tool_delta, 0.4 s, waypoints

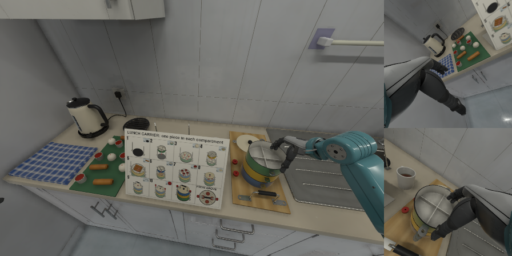R 341 436 333, -20 98 4, 17 0 99, 94, tips 15 -8 124, 24 101 125, 6 101 125. L -518 384 94, 0 100 0, 16 0 -99, 96, tips 15 12 123, 21 -106 124, 4 -106 125. Base. Head -9 40. Camera 625, 0 65 76, 100 0 0

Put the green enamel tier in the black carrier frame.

R489501554500500500501t500500500i500500500m500500500 L500500500
